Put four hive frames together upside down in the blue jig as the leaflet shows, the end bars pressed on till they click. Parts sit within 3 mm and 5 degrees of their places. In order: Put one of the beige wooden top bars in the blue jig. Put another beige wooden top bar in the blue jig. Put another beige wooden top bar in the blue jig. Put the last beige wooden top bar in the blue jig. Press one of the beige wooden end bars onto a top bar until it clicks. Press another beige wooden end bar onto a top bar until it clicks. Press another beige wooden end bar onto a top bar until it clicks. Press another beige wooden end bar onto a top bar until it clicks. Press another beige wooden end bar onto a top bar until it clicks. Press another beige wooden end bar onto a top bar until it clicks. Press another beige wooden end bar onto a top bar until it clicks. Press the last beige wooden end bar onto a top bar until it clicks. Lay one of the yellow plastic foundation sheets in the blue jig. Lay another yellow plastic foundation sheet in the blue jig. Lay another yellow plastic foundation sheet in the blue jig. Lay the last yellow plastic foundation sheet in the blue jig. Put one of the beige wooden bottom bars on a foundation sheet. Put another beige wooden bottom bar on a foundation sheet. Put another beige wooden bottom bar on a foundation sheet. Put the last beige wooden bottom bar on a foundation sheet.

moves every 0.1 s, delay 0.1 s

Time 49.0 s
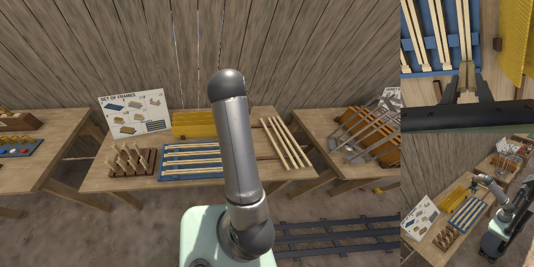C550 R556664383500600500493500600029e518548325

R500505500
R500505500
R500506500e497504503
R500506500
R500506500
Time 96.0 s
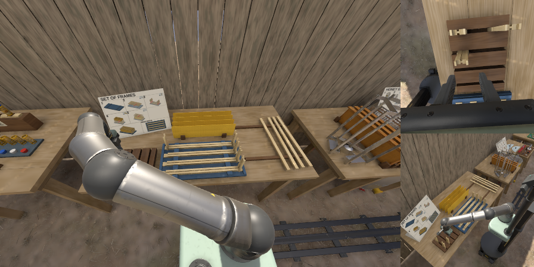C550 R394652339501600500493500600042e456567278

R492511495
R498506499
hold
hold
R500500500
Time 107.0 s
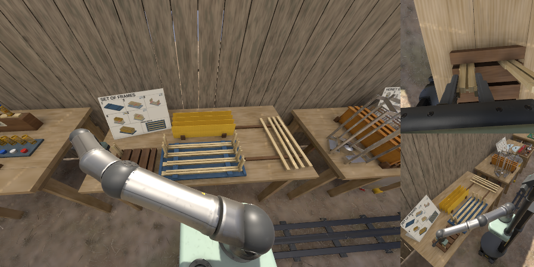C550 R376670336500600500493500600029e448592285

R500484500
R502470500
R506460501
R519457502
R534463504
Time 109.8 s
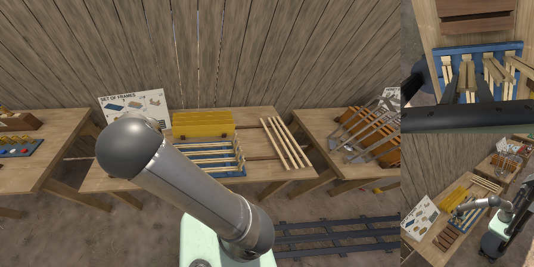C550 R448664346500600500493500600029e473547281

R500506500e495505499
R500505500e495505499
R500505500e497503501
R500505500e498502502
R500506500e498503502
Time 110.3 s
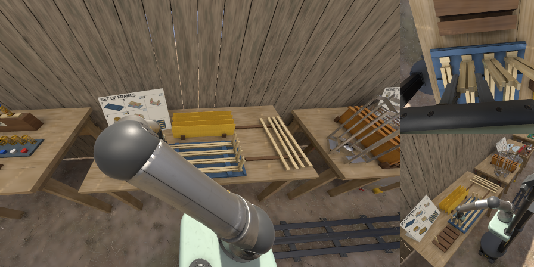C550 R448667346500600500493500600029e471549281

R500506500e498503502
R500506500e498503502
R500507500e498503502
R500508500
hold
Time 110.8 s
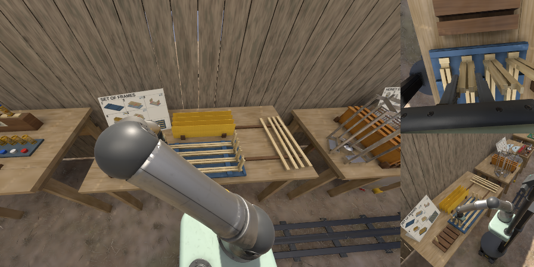C550 R448668346500600500493500600029e470550282

hold
R500504500
R500501500500500500513
hold
hold
hold
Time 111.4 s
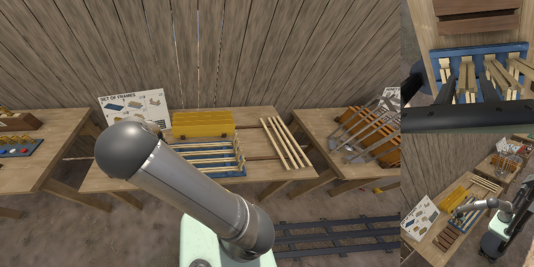C550 R448668346500600500493500600042e470550281

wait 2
R500493500
R500484500
R499471500500500501500
R495461501500500502500
R480460504500500504500
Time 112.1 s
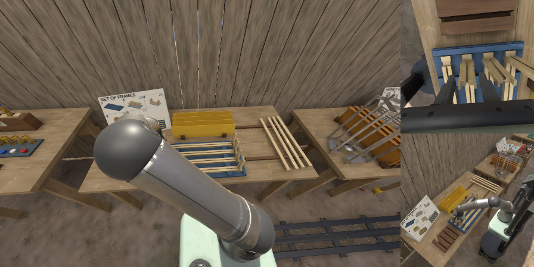C550 R448659346499600500493500600042e476544278

R464468507499500506500
R452480509499500507500
R447490511500500506500
R445496511500500505500
R445500511500500505500
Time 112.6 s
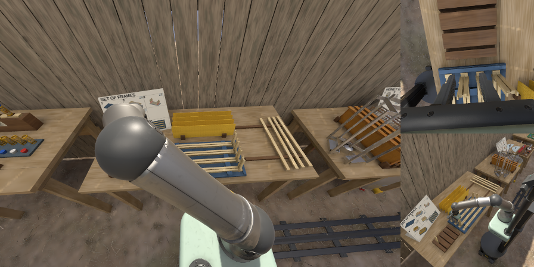C550 R428646350490599499493500600042e473547280

R445502511500500505500
R445504512500500506500e479532516
R445506512499500506500e481535518
R445507512499500507500e482538521
R445510511500500507500
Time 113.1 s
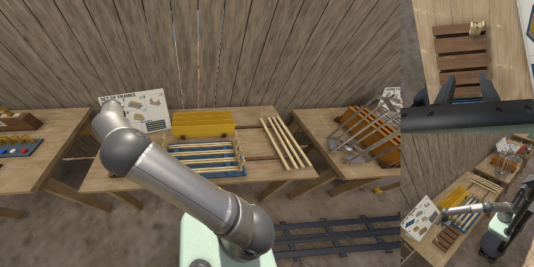C550 R394648356480598498493500600042e460568291

R448514510500500507500
R459516509500500506500
R472515507500500504500
R485511503
R495507502
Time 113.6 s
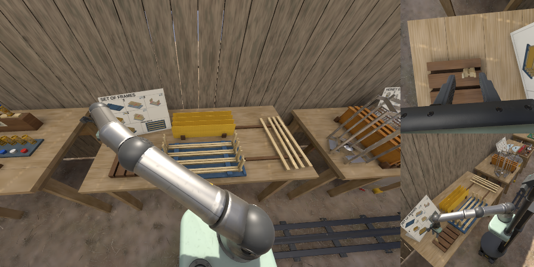C550 R373655360471596498492500600042e456588301

hold
hold
hold
hold
R500507500
R500515500
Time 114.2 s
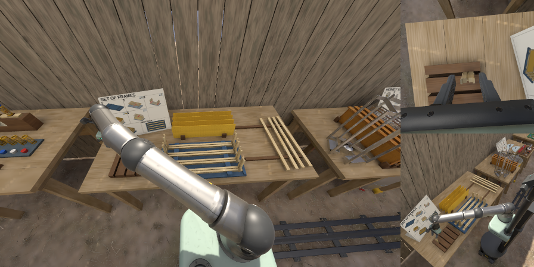C550 R372656361471596498492500600042e455589302

R499523500
R499528500
R500525500
R501518500
R500508500
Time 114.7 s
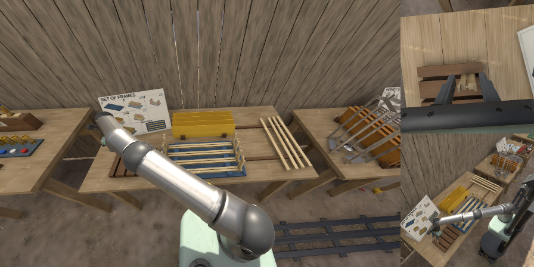C550 R372669361471596498493500600042e454594302

hold
hold
R500500500500500500460
hold
hold
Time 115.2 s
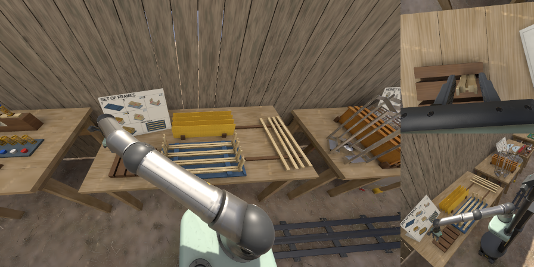C550 R372670361471596498493500600028e454594302

hold
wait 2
R500493500
R500484500
R502470499
R505460498
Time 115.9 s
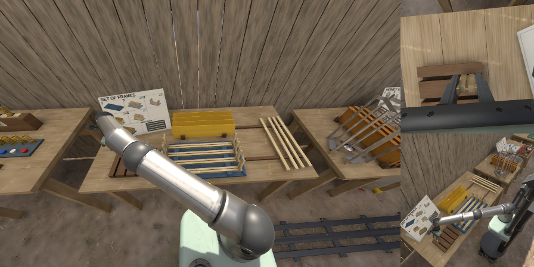C550 R372665361471596498493500600029e455593302

R517458493
R530463488e511447473
R541473482
R548485480
R551493479
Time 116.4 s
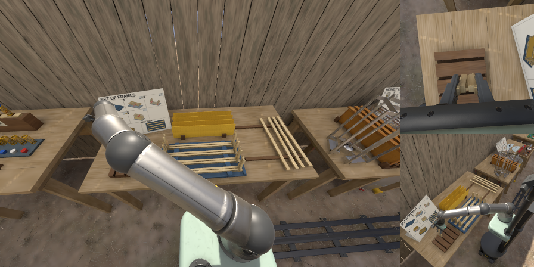C550 R387646355470595498493500600029e460569292

R552498479
R552501479
R552501479
R552500479e528470484
R551501479e528473485
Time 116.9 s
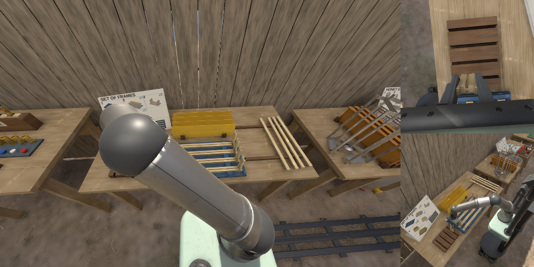C550 R415645343470595498493500600029e475545281

R551504479e530476489
R550509480e529480493
R546519482e522487498
R539528484e512494504
R525531490
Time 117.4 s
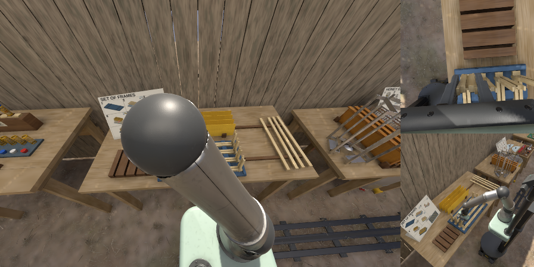C550 R444653332470595498493500600029e492533277

R512529496
R504520499
R500508500
R500502500
hold
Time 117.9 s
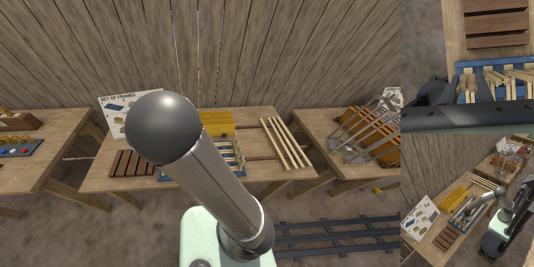C550 R447662331471596498492500600029e489535281

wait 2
R500501500
R501503500
R501505500
R500506500
R500506500
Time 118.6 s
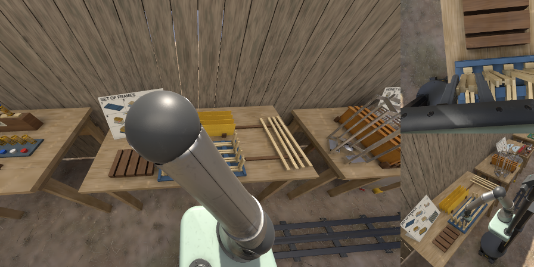C550 R447663331471596498493500600029e488536282

R500505500
R500505500
R500506500
R500506500
R500505500
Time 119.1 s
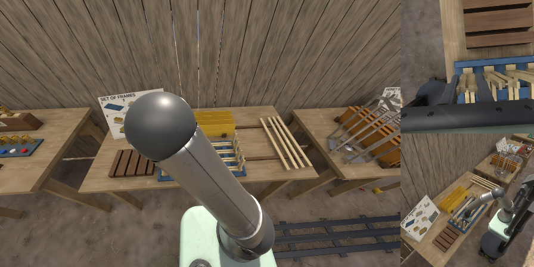C550 R447666331471596498492500600029e487537283

R500505500
R500506500
R500508500
R500508500
hold
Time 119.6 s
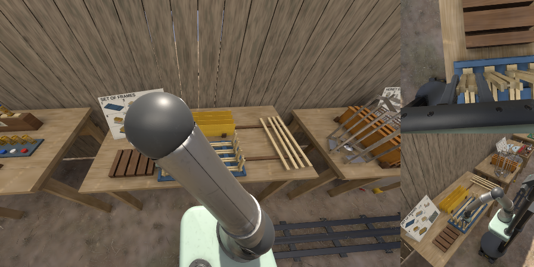C550 R447668331471596498493500600029e486538285

hold
R500504500
R500501500500500500513
hold
hold
hold
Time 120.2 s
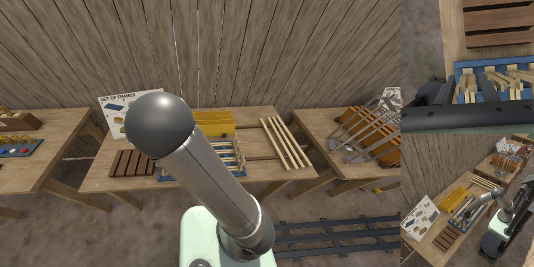C550 R447668331471596498493500600042e486538284

R500499500
hold
hold
hold
R500494500
R500486500
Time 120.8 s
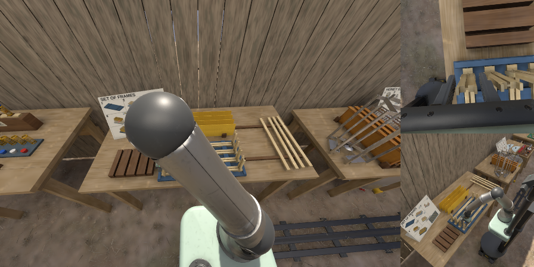C550 R447668331470596498493500600042e486538284

R501473500500500499500
R503464503500500498497
R512465515500500497500
R523472528500500495496e508495496
R530482537500500495500e502500506
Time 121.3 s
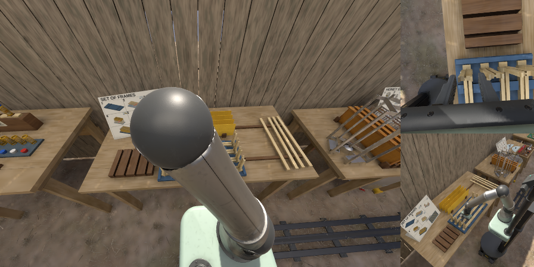C550 R451652335474596498493500600036e494532278

R532491539501500496500
R534498542501500496500
R534500541500500496496
R534500541500500496500
R534500542500500496497
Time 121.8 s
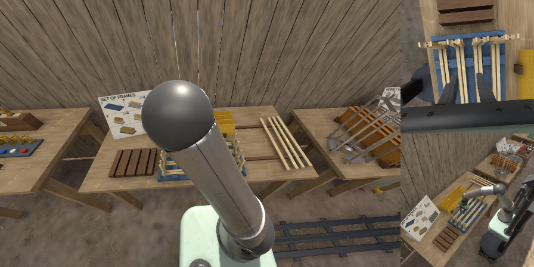C550 R469648357482598499493500600032e493536289

R534501541500500496500
R534501541501500496500
R534500541501500496500
R534501541501500496496
R534502541501500496500
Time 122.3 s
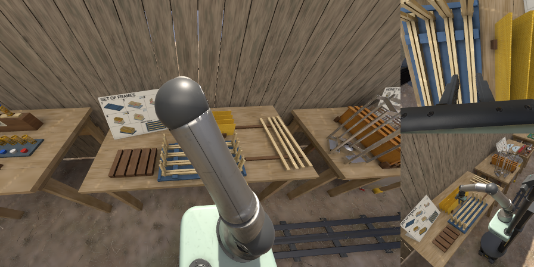C550 R486648378488599499493500600029e493542302

R533504541500500496497e501522532
R532511539500500496500e501526533
R529518535501500495500
R521521524501500496500
R511522513501500496500
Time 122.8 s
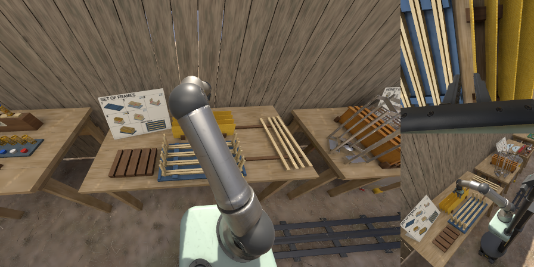C550 R505654401497600499492501600022e494557322

R504516505
R500507501
R500502500
hold
R500500500
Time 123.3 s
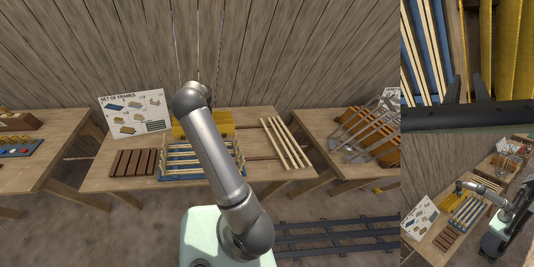C550 R506659403500600500492500600022e493560324

hold
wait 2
R500506500
R500513500
R500521500
R501525499
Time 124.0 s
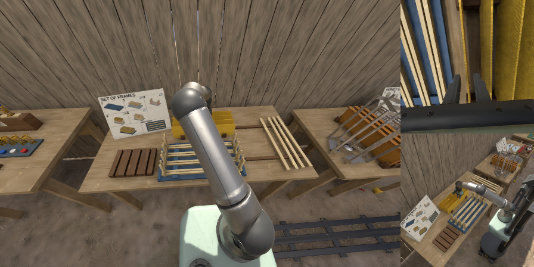C550 R506662403500600500492500600022e493561325

R501522499
R500516500
R499508500
hold
hold
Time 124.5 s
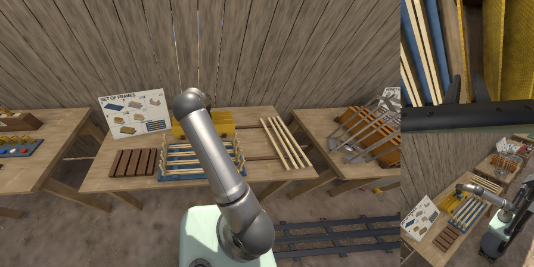C550 R507672403500600500493500600022e492565328

R500500500500500500478
hold
hold
hold
hold
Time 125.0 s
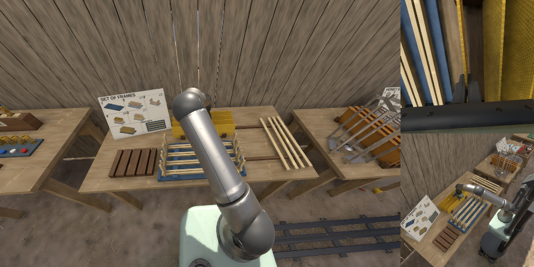C550 R507672403500600500493500600003e492565328

hold
R500493500
R500484500
R500471500
R500460498
R498452493e501477480
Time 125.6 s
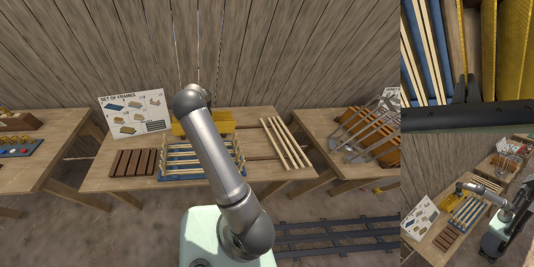C550 R507660403500600500493500600003e493559323

R497448489e501475477
R496447487e503474475
R496448485
R495453478
R493461471
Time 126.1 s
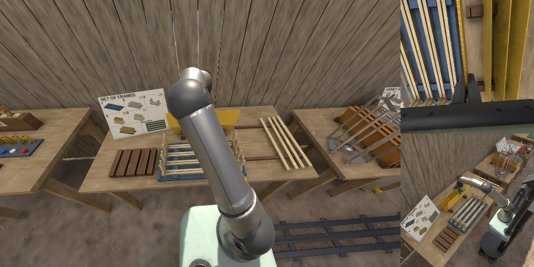C550 R504632394500600500493500600003e496545309

R491484464
R490508462
R493523475
R497526490
R499519499
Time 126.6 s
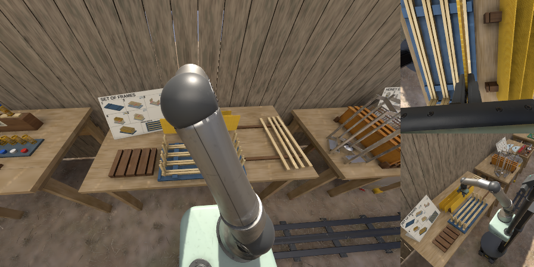C550 R501634380500600500493500600003e496537298

R500508500500501500500
hold
hold
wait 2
R500503500500499500500
R500506500
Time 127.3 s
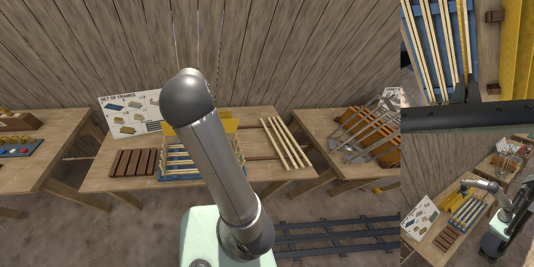C550 R501638380500600500493500600003e495539299

R500508500
R500507500
R501506499
R501504499
R500502500
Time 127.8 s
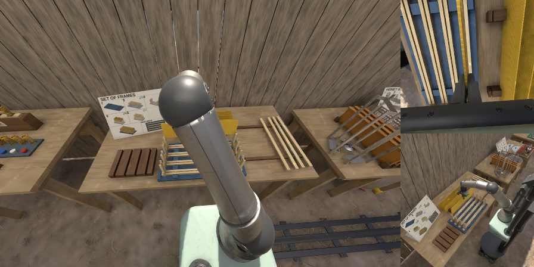C550 R501642380500600500493500600003e494540300

hold
hold
hold
R500505500
R500512500
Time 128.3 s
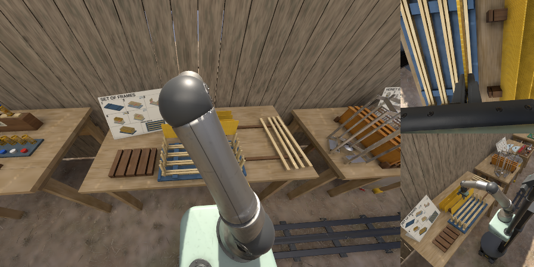C550 R501642380500600500493500600003e494540300

R500520500e492509507
R500527500
R499530500
R500531500
R500529500
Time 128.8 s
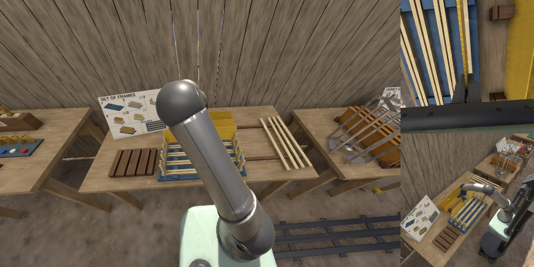C550 R501657380500600500493500600003e490546307

R500525500
R501518500
R500512500
R500508499
R500506500
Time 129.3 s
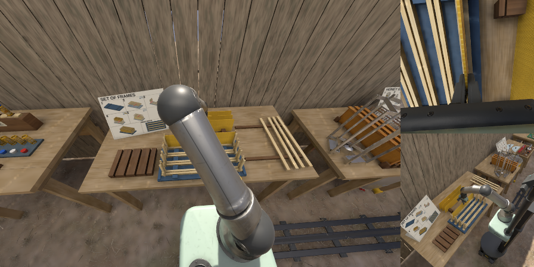C550 R501667380500600500493500600003e489550311

R500503500
R500501500
hold
hold
R500500500500500500513
hold
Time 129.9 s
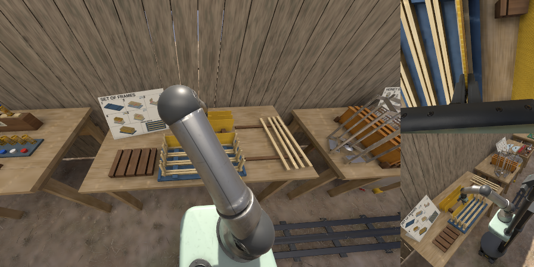C550 R501668380500600500493500600003e489551311

hold
hold
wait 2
R500494500
R500485500
R500471501
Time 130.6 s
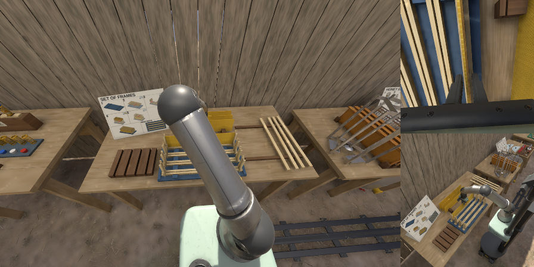C550 R501665380500600500493500600016e489549310

R501461504500500500503
R502459517
R505466532500500500503
R507483545
R507499551e501530537
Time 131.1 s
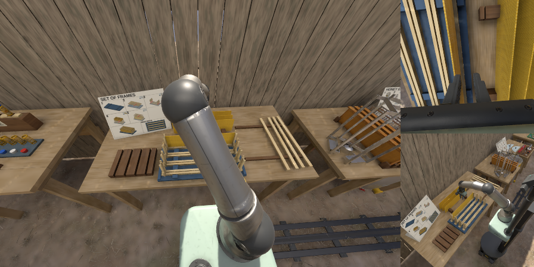C550 R503647393500600500493500600022e493548312

R507514551
R507523545
R506525533
R503524522
R501516510
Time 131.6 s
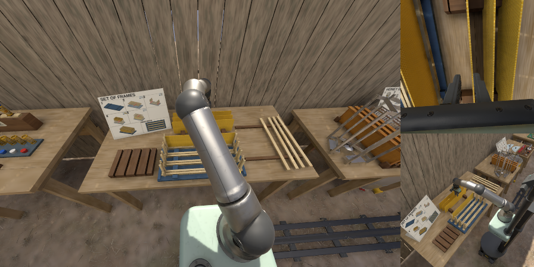C550 R506657414500600500493500600022e495566330

R500508503
hold
hold
hold
R500506500
R500513500
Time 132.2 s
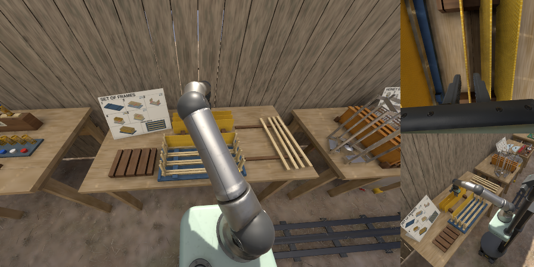C550 R506659414500600500493500600022e495567331

R500521500
R500525500
R501523500
R501515500
R500508500
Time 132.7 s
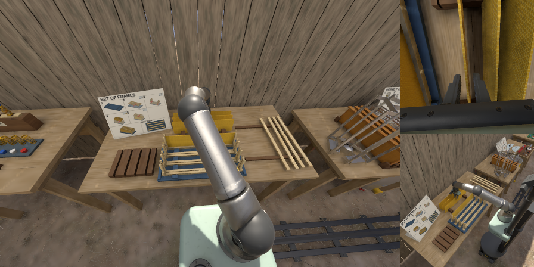C550 R506671414500600500493500600022e495573334

hold
hold
R500499500500500500478
hold
hold
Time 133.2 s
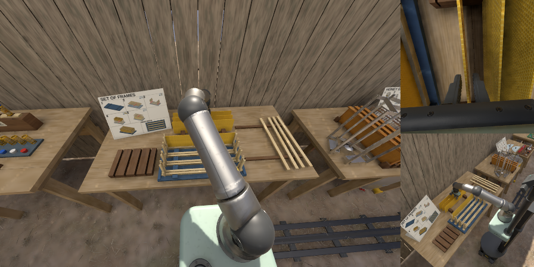C550 R506672414500600500493500600002e495573334

hold
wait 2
R500494500
R500486500
R500473500
R500462498e499483489
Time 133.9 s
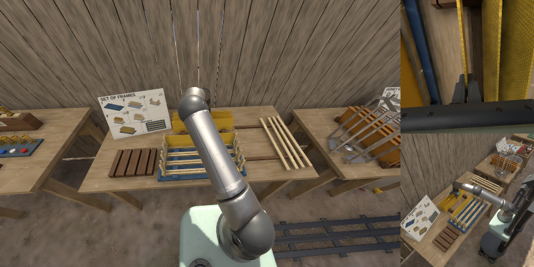C550 R506669414500600500493500600003e495571333

R500454492
R498451485
R499451481
R498452479
R497456473
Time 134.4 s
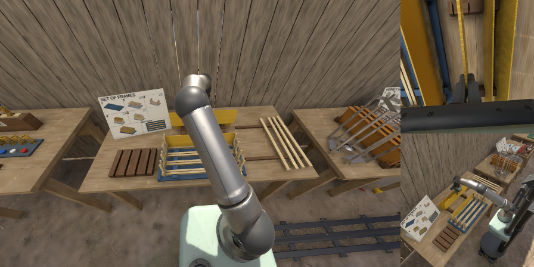C550 R505645409500600501493499600003e495557323

R497462466
R497472459
R496481453e502470458
R495491449e504473456
R495500448
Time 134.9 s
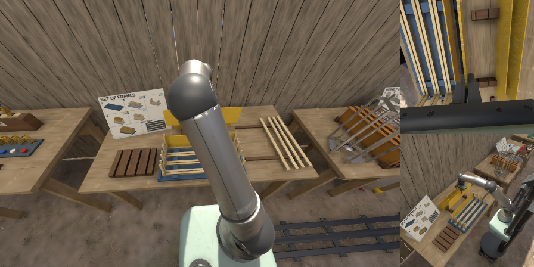C550 R504627389500600501493499600003e497540303

R496510451
R497518457
R498524473
R499524488
R499517497
